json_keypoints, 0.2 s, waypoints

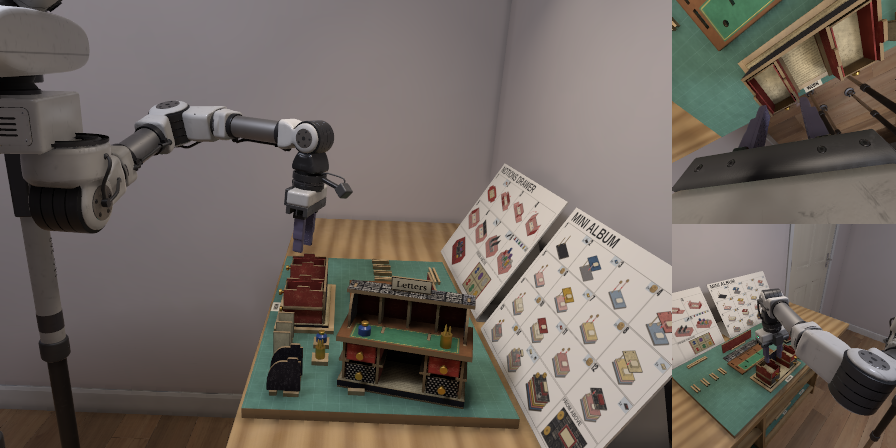R 646 125 143, -8 1 -100, -45 -89 2, 43. Base. Camera 544 -921 506, 15 94 -29, 99 -15 3
{"arm": {"points": [654.8, 123.8, 262.7, 659.9, 153.6, 142.3, 631.2, 97.3, 143.8]}, "base": [0.0, 0.0, 0.000]}

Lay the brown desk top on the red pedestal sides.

{"arm": {"points": [671.3, 117.5, 259.6, 683.2, 145.7, 138.8, 643.8, 91.3, 140.9]}}
